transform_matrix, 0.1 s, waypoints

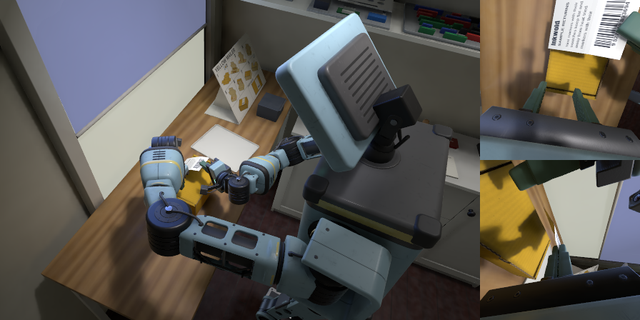R 488 -32 151, 89 -34 -31, 34 2 94, 0. L 539 76 125, 4 -13 -99, -100 -7 -3, 50. Base. Camera 75 561 987, 28 -61 -74, -86 -50 8
right matrix: 0.316 0.336 0.887 0.488 0.940 0.018 -0.341 -0.032 -0.131 0.942 -0.311 0.151; gripper: 0.000
left matrix: 0.071 -0.997 0.037 0.539 -0.988 -0.075 -0.134 0.076 0.137 -0.027 -0.990 0.125; gripper: 0.050
base: 0.000 0.000 0.000

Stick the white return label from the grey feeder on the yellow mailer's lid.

right matrix: 0.306 0.337 0.891 0.481 0.945 0.010 -0.328 -0.030 -0.120 0.941 -0.315 0.131
left matrix: 0.070 -0.997 0.037 0.539 -0.989 -0.074 -0.130 0.077 0.133 -0.027 -0.991 0.124
